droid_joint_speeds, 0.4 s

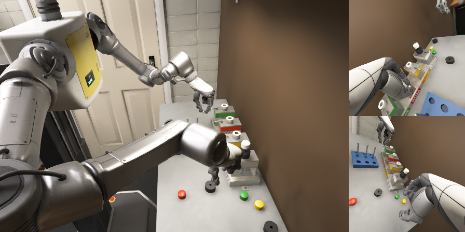R joints 31 83 -47 123 74 -41 4, 550 -344 1099, 0 0 -100, 71 71 0, 42, tips 14 21 134, 26 79 135, 7 80 136, -11 43 71. L joints 30 26 -45 123 20 -88 37, 554 48 1071, 1 0 -100, -88 48 -1, 1, tips 16 -38 134, 17 -63 135, 7 -47 72, -11 -45 63. Torso joints 922. Base. Camera 431 -769 1615, -1 82 -57, 100 -3 -7

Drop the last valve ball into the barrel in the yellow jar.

[0.00, 0.00, 0.00, 0.00, 0.00, 0.00, 0.00, 0.59, 0.000, 0.000, 0.000, 0.000, 0.000, 0.000, 0.000, 0.000, 0.000, 0.000, 0.000, 0.000, 0.46, -0.18, -0.04, -0.84, 0.51, 0.51, -0.59, 1.00, 0.000, -0.003, -0.001, 0.001, 0.003, -0.001, 0.000, -0.001, -0.005, 0.000, -0.003, -0.001, 0.000, 0.000, 0.000, 0.000]
